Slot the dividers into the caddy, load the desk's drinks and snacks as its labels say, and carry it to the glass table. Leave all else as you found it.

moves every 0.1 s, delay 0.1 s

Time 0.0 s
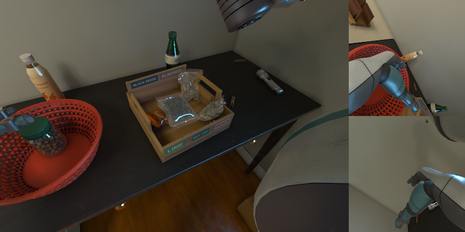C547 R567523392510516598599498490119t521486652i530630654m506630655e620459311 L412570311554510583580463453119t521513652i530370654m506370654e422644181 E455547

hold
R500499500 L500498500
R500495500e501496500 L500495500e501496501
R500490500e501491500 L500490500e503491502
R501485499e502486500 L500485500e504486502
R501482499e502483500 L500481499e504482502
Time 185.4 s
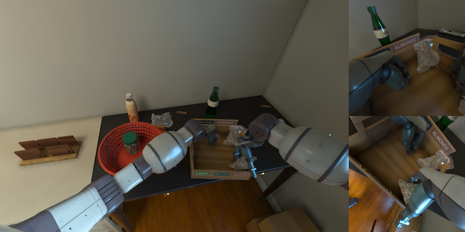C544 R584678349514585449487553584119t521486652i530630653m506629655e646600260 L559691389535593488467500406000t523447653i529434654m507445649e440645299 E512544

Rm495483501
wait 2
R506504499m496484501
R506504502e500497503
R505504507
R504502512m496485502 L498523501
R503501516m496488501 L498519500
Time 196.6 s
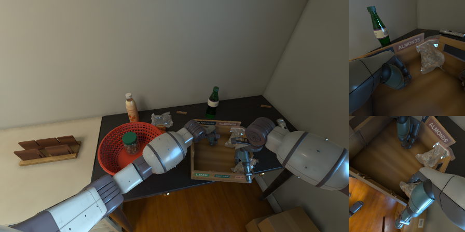C544 R580680343505583445507555583117t522486652i529619656m506628655e646601259 L559691388535593489467501405000t524441651i532431655m507449647e440645299 E512544

hold
Rm495481502
Ri500495500
Ri500497500m495481501
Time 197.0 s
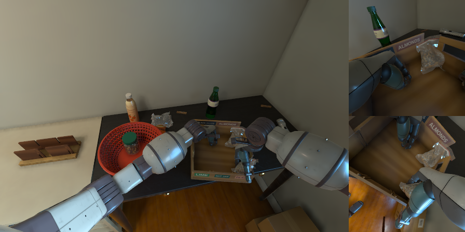C544 R580680343505583445507555583117t522486652i530618657m506629655e646601259 L559691388535593489467501405000t524441651i532431655m507449647e440645299 E512544

hold
Ri499495501m495482501
R505504497
R505504503
R504503510i500496501m495483501
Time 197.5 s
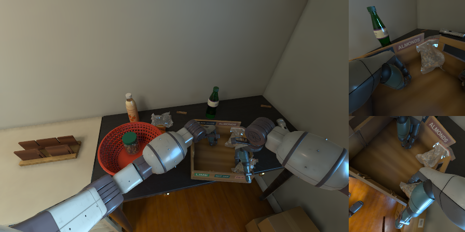C544 R580680344505583444507555583115t522486652i529617656m506627655e645601260 L559691388535593489467501405000t524441651i532431655m507449647e440645299 E512544

R503503516e492499515
R503502519i501499500m496488500
R503500521i501501500m497494500 L497519500
R502495521i500508499m497499500 L497516500
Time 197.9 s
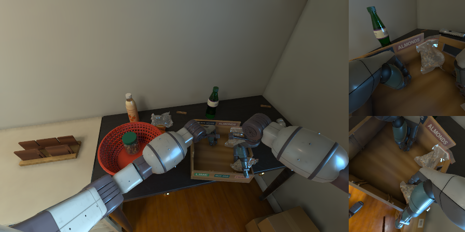C544 R580680350505582442508557582109t522486652i530615657m504616656e642602266 L559691389535593489467501405000t524441651i532431655m507449647e440645299 E512544

R502482516i500511498m498504500 L497513500
R501468511i500511497m498507499 L497510500
R501458507i500507498m499506499 L497509500
R499454505m500503499
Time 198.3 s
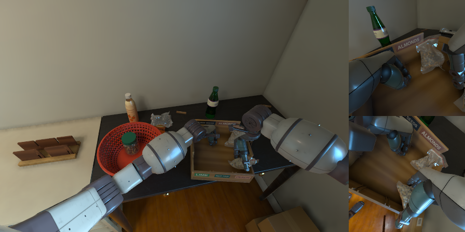C544 R580669354504581442510557581118t522486652i530627655m502623655e641598268 L558691388534593489468500405000t523440650i532431655m507449647e439645298 E512544

R498460502i500503499m503506499e505483505
R498465502m503505499e505484506
R500478502
hold
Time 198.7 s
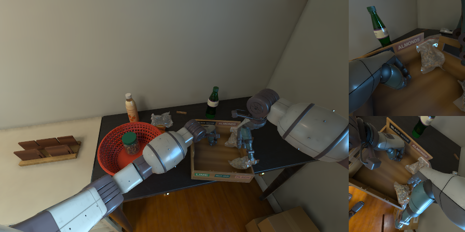C544 R579654354505582443510557582119t522486652i530629654m505630654e644592270 L558691388534593489468500405000t523440650i532431655m507449647e439645299 E512544

hold
hold
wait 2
R499502505 L496510503
R498502509 L495511508
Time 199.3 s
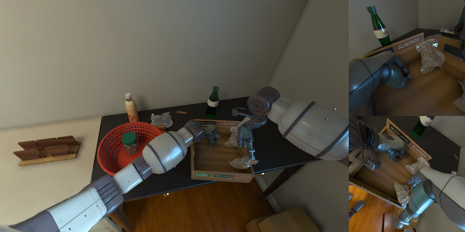C544 R579654354505582442511557581119t522486652i530629654m505630654e643592270 L558691388534593489468500405000t523440650i532431655m507449647e439645299 E512544

R497502513 L493511513
R496503516 L493511516
R496503517 L493511517
R496503517 L493511517
